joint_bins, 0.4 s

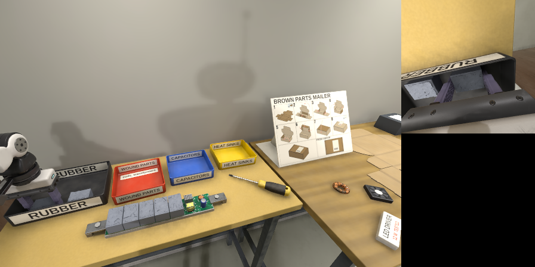R joints -79 103 93 79 76 90 -6, 703 373 870, 1 0 -100, -10 99 0, 58. Torso joints 523. Base. Camera 258 -19 1339, 84 -18 -51, -21 -98 0

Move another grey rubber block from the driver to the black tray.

128 130 126 127 126 130 129 168 128 128 128 128
